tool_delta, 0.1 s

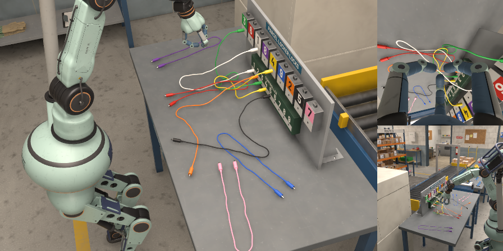R -7 1058 1542, 31 95 1, 95 -31 -1, 17, tips 0 -16 132, 14 8 133, -14 8 132. Base. Camera 2088, -4 70 72, 100 6 0

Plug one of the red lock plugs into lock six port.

R479466517521491472501t500500500i500500499m500500500 B500500500
